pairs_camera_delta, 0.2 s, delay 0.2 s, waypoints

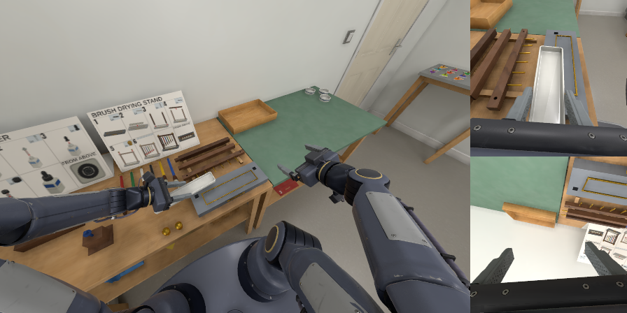R 202 2 530, -32 -30 90, -82 56 -10, 110. L -194 129 609, 70 -1 71, 53 67 -52, 49. Base. Camera 1502, 0 -66 -75

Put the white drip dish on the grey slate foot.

R: position x=+0 y=+0 z=+0 rotation rx=+0.0 ry=-0.1 rz=+0.0 | L: position x=+92 y=-16 z=+29 rotation rx=+0.0 ry=+0.3 rz=+0.6 grip=-10 | base forward=+1 left=-1 turn_left=-0.1
